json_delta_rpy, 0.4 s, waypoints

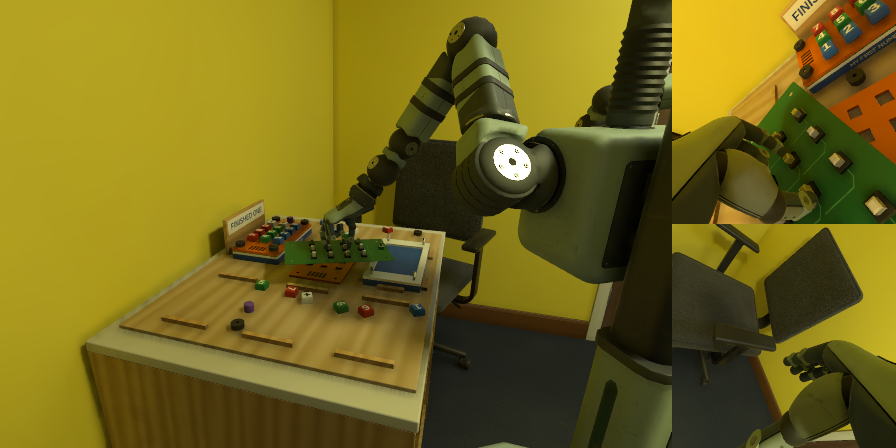R 460 -249 164, 0 0 -100, 100 -10 0, 81, tips 13 -10 103, 18 89 104, 3 90 105, -11 90 102. L 364 393 88, 1 1 -100, -10 -100 -1, 26, tips 13 -14 105, 13 -66 105, 5 -38 53, -8 -36 46. Base. Camera -449 585 433, 92 -21 -33, -23 -97 0

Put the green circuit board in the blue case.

{"right": {"position": {"x": 0.1, "y": 0.4, "z": 0.1}, "rotation": {"roll": -0.1, "pitch": 0.0, "yaw": 0.0}}, "left": {"position": {"x": -1.5, "y": -73.2, "z": -2.0}, "rotation": {"roll": -0.6, "pitch": 0.1, "yaw": 31.8}, "grip": 0.13, "thumb": {"thumb_x": 0.9, "thumb_y": -13.6, "thumb_z": -2.1}, "index": {"index_x": 0.4, "index_y": 12.8, "index_z": -1.8}, "middle": {"middle_x": 0.0, "middle_y": 0.0, "middle_z": -0.1}, "ring": {"ring_x": 0.0, "ring_y": 0.0, "ring_z": -0.1}}, "base": {"forward": 0.1, "left": -0.2, "turn_left": 0.0}}
